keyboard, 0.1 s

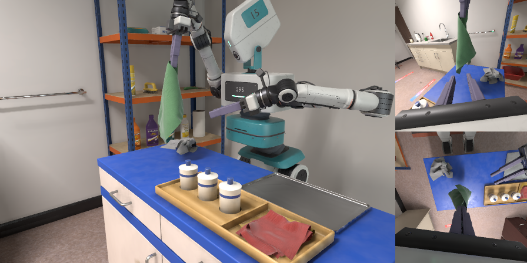R -93 11 1134, -16 98 -14, 42 -6 -91, 2. L 61 185 1025, -87 34 35, 37 -1 93, 35. Base. Camera 404, 0 24 97, 100 1 0

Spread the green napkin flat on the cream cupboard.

R> e3 l1 x2 L> a1 w1
